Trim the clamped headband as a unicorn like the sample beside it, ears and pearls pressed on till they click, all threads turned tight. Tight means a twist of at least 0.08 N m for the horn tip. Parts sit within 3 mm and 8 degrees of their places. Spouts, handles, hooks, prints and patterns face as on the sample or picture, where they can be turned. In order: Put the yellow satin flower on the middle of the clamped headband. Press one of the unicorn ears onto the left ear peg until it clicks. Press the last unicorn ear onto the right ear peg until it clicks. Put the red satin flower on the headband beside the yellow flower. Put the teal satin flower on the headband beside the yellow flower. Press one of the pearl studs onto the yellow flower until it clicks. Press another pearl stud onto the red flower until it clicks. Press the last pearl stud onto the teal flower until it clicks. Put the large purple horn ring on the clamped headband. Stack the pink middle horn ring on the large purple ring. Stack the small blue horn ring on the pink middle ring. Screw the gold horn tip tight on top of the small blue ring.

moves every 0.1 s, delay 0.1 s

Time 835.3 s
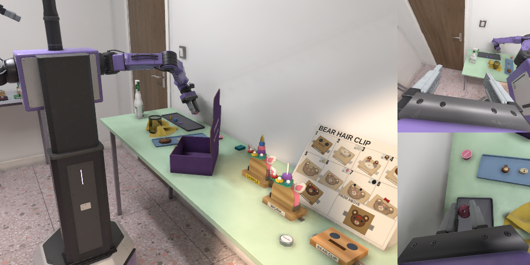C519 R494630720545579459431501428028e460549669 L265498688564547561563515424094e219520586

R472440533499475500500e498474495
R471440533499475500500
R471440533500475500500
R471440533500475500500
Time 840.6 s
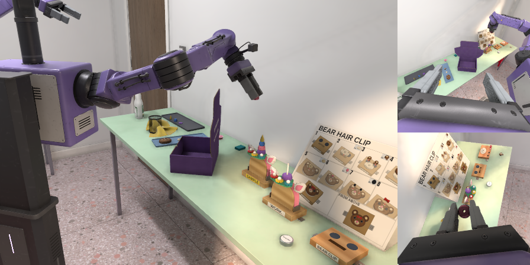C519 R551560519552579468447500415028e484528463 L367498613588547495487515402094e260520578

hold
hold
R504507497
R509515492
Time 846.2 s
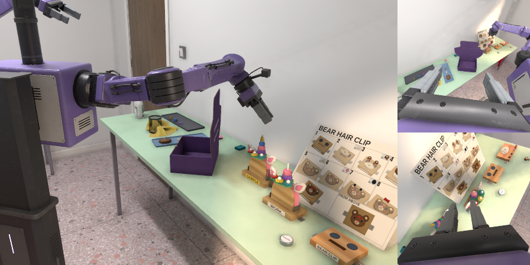C519 R560576514560579484473502404028e480537454 L367498613588547495487515402094e260520578

R484459517500491500500
R489471512500493500500
R494484507
hold
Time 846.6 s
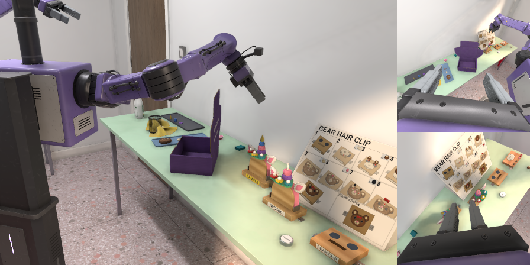C519 R555562520561578491483502401027e479533454 L366498613588547495487515402094e260520578

R499498501500499500503
R500500500
hold
hold
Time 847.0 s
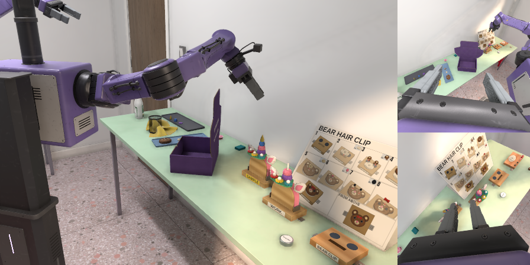C519 R554560521561579492486502401030e479533454 L367498613588547495487515402094e260520578

hold
hold
B503500502
B509500510
B519500520
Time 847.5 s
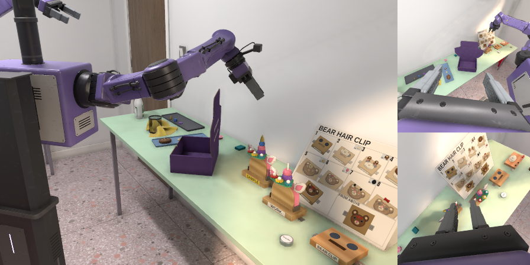C519 R554560523561579493487502401030e479533454 L366498613588547496487515402094e260520578

B530501528
R499500506 L499502506 B541501533
R500500506 B549501540
B557501549
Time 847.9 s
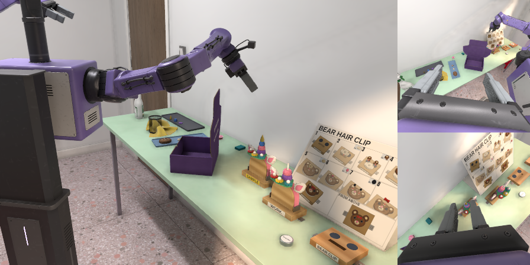C519 R552559557562579500498502400030e485533477 L355498625588547506499515401094e255520577

R500500502 L499500501 B563502559
B568502567
R497499503 B570503572
L497501502 B572503575
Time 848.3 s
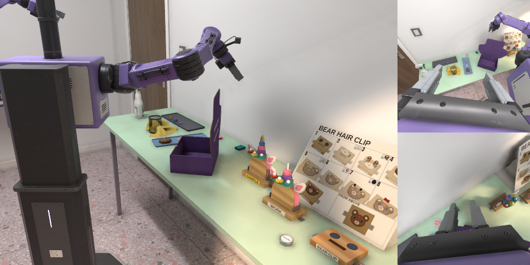C519 R543560616561579511516502401030e491533523 L337498648586547521516515402094e247520582

R498499501 B572503578
R499499500 B571503576
B568503575
R499499499 B563503571
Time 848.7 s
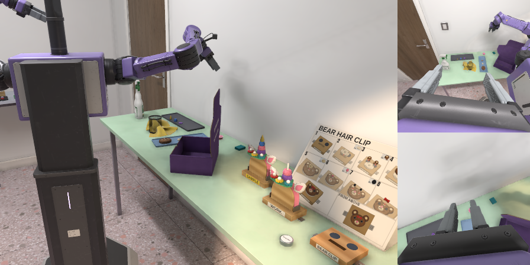C519 R518560681557579523536501407030e488533579 L310498668579547539536515408094e236520585

B557503565
B550502556
R501499496 B541501545
B531501534
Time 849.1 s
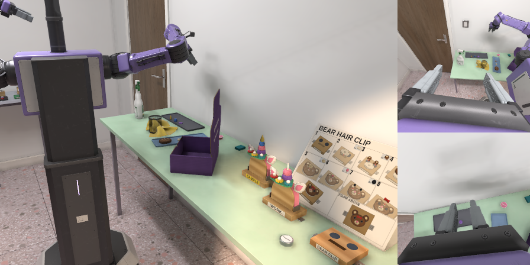C519 R489560728552579533552501414030e476533624 L286498680572547552552514416094e227520584

B521500525
R503499496 B511500514
R503499496 L503499498
hold
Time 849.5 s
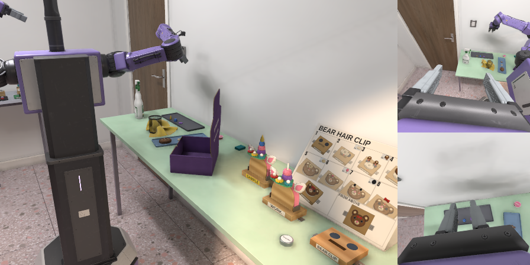C519 R477560742551579536556501417030e468533641 L277498682568547556556514419094e223520583

hold
L500500500
hold
hold
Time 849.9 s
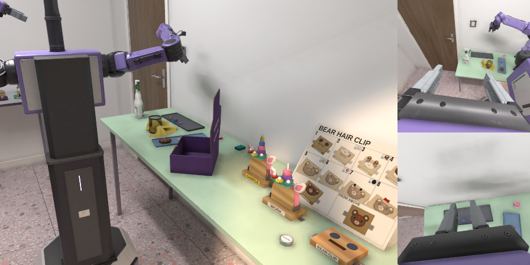C519 R478560741550579536557502418030e468533641 L278498681568547556557515419094e224520583

hold
hold
hold
hold
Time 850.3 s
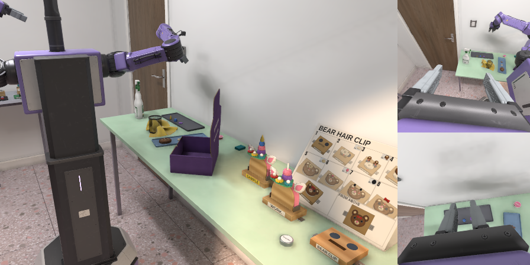C519 R478560741550579536557502418030e468533641 L278498681568547556557515419094e224520583

hold
R497509500500499500500
R495520499500498500500
R490537499500496500500
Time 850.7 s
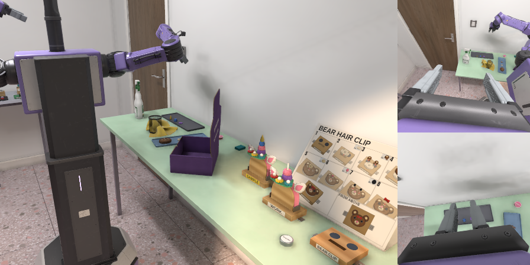C519 R477561741550579536557501418030e468533641 L278498681568547556557515419094e224520583

R487550499500495500500
R484561499500494500500e503514491
R482566498500493500500e502512494
R481568498500493500500e502511496
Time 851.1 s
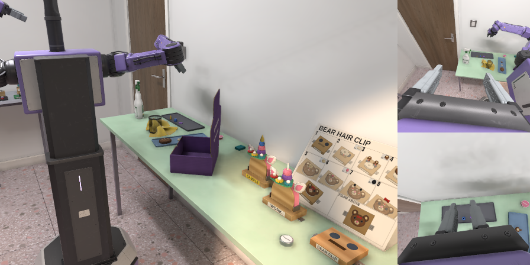C519 R474574741549578539561501421030e469537639 L278498681568547556557515419094e224520583

R481569498499492501500e502511500
R481569498499492501500e502510503
R481569498499492501500
R481569498500493500500
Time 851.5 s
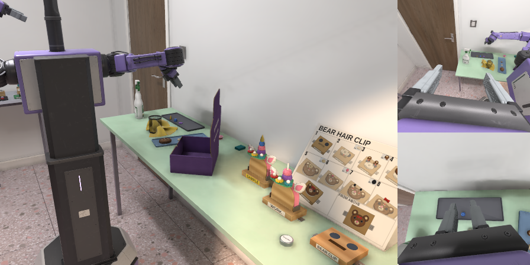C519 R468597740545579542567501426030e470541639 L278498681568547556557515419094e224520583

R480569498500493500500
R481569498500493500500
R481568498500492500500e500510524
R484564499500493500500
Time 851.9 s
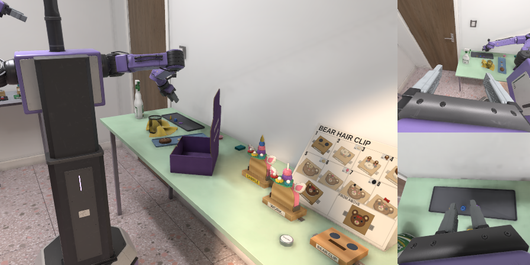C519 R461622740541579546574501432030e470545644 L278498681568547556557515419094e224520583

R489558501500494500500
R495546505
R501532507
R503517506500499501500
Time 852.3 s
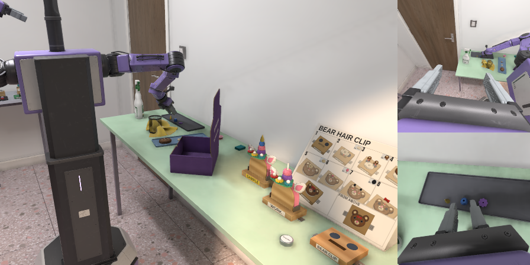C519 R458639740539579548578501437030e470549653 L278498681568547556557515419094e224520583

R503507503
hold
hold
hold
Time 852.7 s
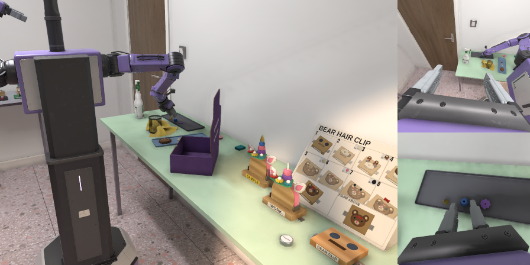C519 R459644742538579549578501438030e469550656 L278498681568547556557515419094e224520583

hold
R503507505
R506513508
R509520512
R511521513499500499500
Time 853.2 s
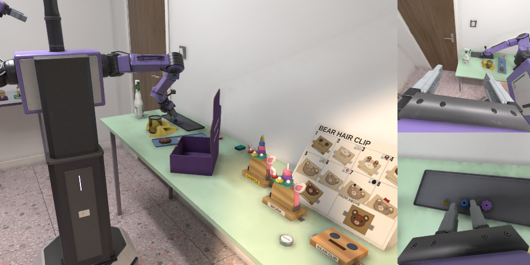C519 R460646743538579549578501438030e469550657 L278498681568547556557515419094e224520583

R509519512
R507515509
R504509505
hold
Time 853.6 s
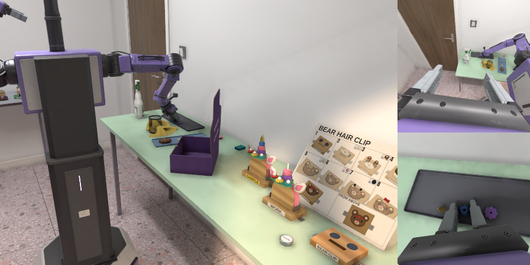C519 R463652747538579548578500438030e467552663 L278498682568547556557515419094e224520583

hold
hold
hold
R500500500500500500497
hold
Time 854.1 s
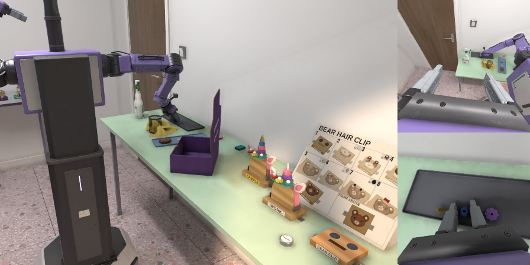C519 R463653747538579548578500438027e467553664 L278498681568547556557515419094e224520583

R500500500500500500497
hold
R500500500500500500497
hold
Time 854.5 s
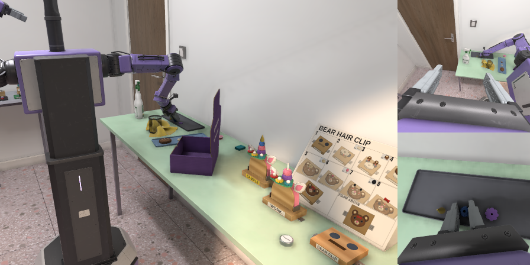C519 R463653747538579548578500438024e467553664 L278498681568547556557515419094e224520583

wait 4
R501492500
R501481500
R502467500
R502456500500502500500e507490475 Le500500501
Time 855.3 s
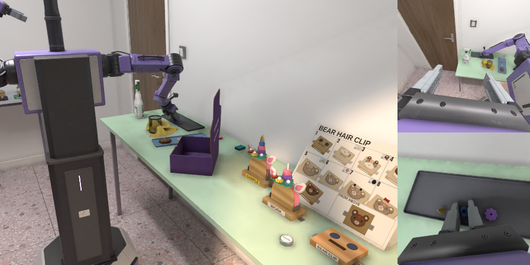C519 R463652747538579548578500438022e467552663 L278498682568547556557515419094e224520583

R505445500500504500500e506488472
R508438500500505500500e505487473
R510434500500506500500e504488473
R511432500500507500500e503488476
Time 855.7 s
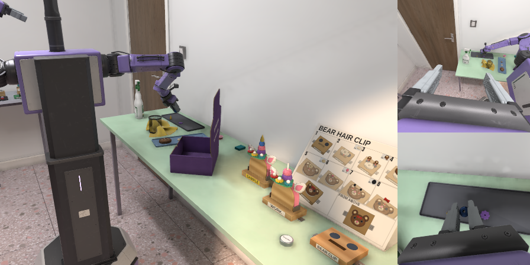C519 R464635747539579547576500435022e469549654 L278498681568547556557515419094e224520583

R511432500500507500500e502491480
R511431500500507500500e501491484
R511431501500507500500e500490489
R511431501500507500500
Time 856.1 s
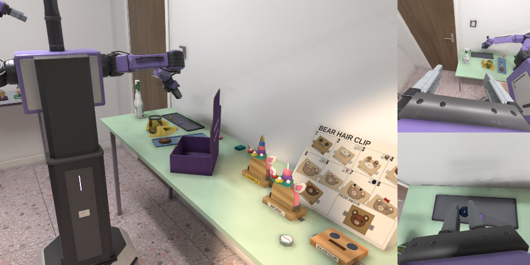C519 R468612747543579544571500430022e470546647 L278498681568547556557515419094e223520583

R511432500500507500500
R511432500500508500500
R511432500500508500500
R511432500500508500500e498487507
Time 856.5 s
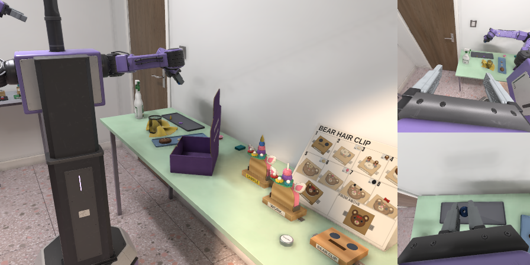C519 R471590747546579540566501424022e470543645 L278498681568547556557515419094e224520583

R510435500500507500500e497485509
R509440500500506499500
R507453500500505499500
R505466500
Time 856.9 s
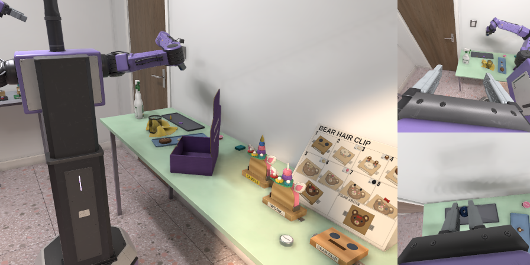C519 R475568747549579536559501419022e469539647 L278498681568547556557515419094e224520583

R503481500
R501492500500501500500
hold
hold
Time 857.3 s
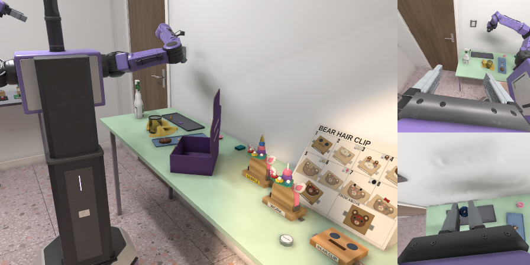C519 R476560747550579535557500418022e469537649 L278498681568547556557515419094e224520583

hold
B498500498
B491500492
B482500482
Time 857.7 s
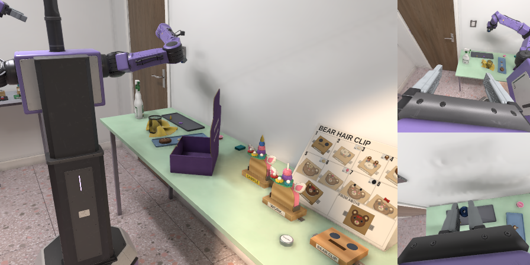C519 R476560747550579534556500417022e469537649 L278498681568547556557515419094e224520583

B471501470
R504498495 B462502460
L504498496 B452502452
R503499496 B445503446
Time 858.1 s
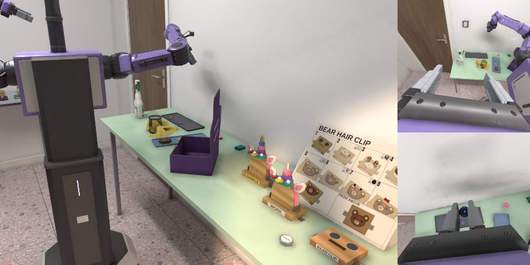C519 R495560725553579530549500413022e477537632 L291498677573547550549514414094e228520583

B438503440
R501499497 L500500498 B434504434
B429505432
B427505428
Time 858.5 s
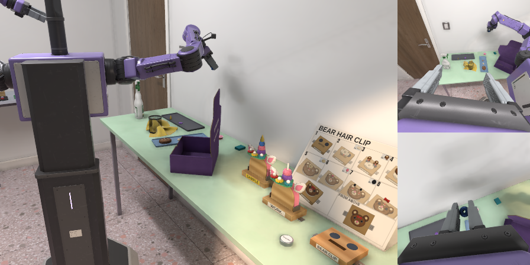C519 R521560682557579522536500407022e490537588 L312498665579547539536515408094e237520581

L500499499 B426505428
B426505429
B428505430
B431505434
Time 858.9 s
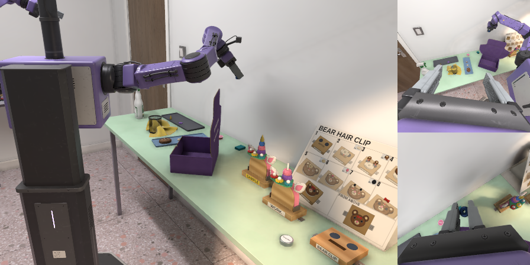C519 R549560609560579508513500401022e497537532 L342498641586547519514515402094e248520578

B436504439
B442504445
B449503453
R499499503 B458502459
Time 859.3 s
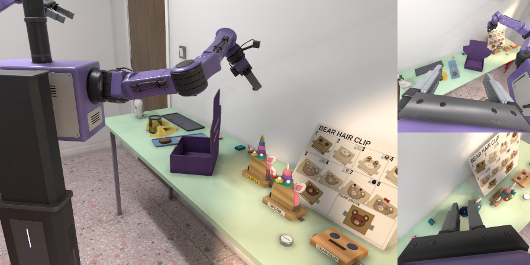C519 R558560551561579498496501400022e494537483 L360498618588547504497515401094e256520573

R499500504 L498501503 B467502470
B476501478
B486501488
R499500505 L499501503
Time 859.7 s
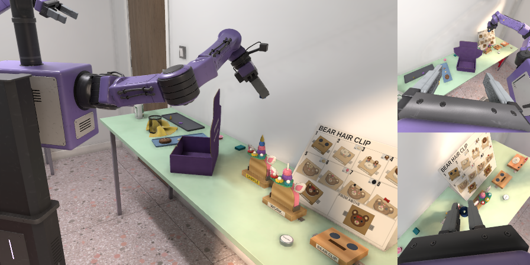C519 R559560523561579493488501401022e488537457 L366498605588547497489515402094e261520569

hold
hold
hold
hold
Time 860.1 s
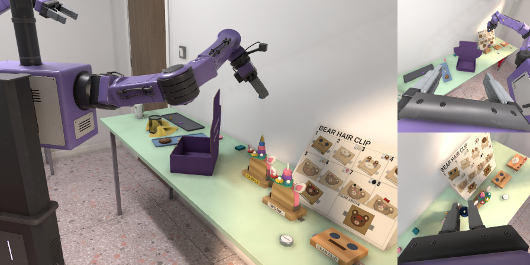C519 R558560525561579493488500401022e488537456 L366498607588547497489515402094e260520568

hold
R500500499
hold
hold
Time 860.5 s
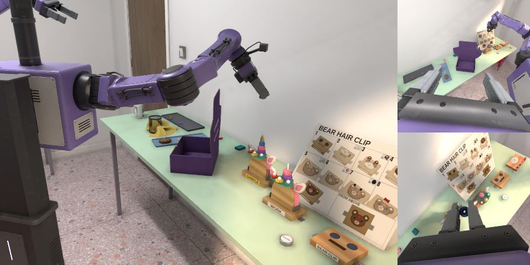C519 R559560523561579493487500401022e488537455 L367498606588547497489515402094e261520568

hold
hold
R503507495
R507515491
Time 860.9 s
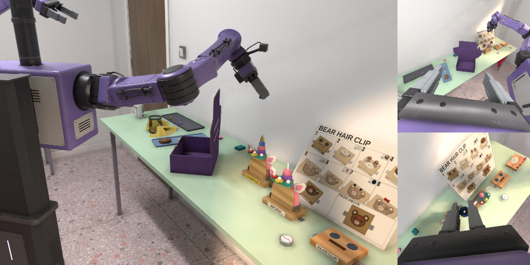C519 R559560523561579493487500401022e488537455 L367498606588547497489515402094e261520568

R513528484
R518539477
R522548472
R524553469
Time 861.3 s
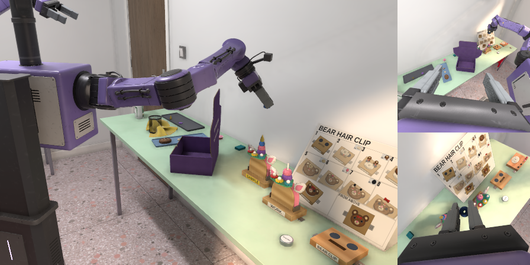C519 R563569518561579492487500401022e487539452 L366498606588547497489515402094e261520568

R525554468e492512488
R525554468
R525554468
R524554469
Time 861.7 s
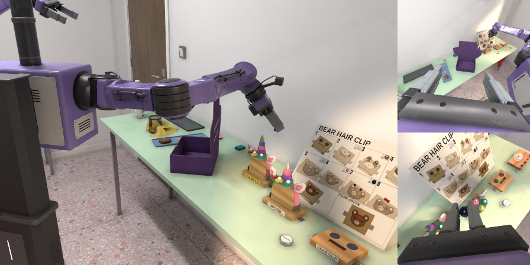C519 R571587508561579492487500401022e484543448 L367498606588547497489515402094e261520568

R522550472
R518544477
R512534485
R506525492
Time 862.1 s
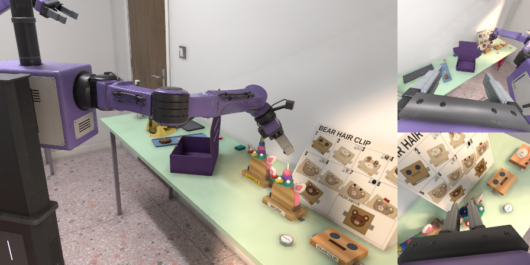C519 R579603499560579492487500401022e483548447 L367498606588547497489515402094e261520568

R502515497
hold
hold
hold
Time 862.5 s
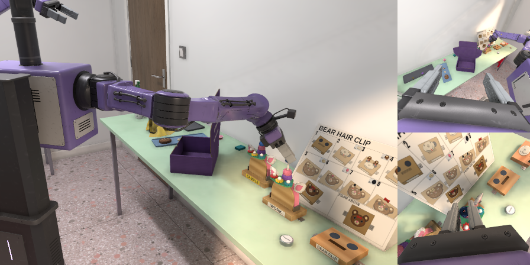C519 R580608498561579492487500401022e484550447 L367498606588547497489515402094e261520568

hold
R500501500501500499500
R500503500
hold
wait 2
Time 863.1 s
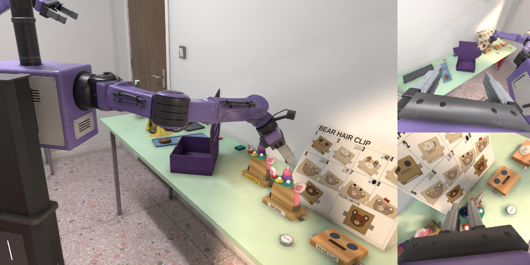C519 R580609498561579493487501401022e483551447 L366498606588547497489515402094e261520568

hold
R499500501
hold
hold
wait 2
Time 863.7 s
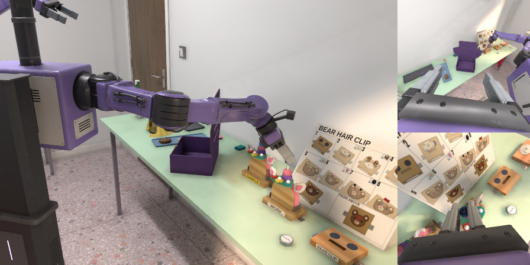C519 R579609498561579493487501401022e483551447 L367498606588547497489515402094e261520568

R500502500
R500505500
R500510500
R500515500
R500516500e504500503
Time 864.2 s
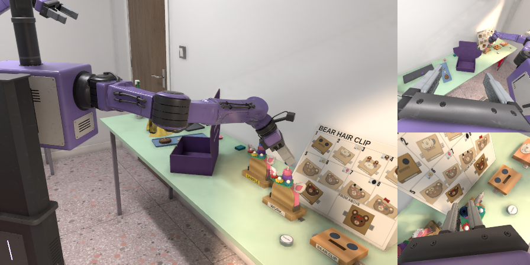C519 R579611498561579493487501401022e484551447 L366498606588547497489515402094e261520568

R500514500
hold
hold
hold
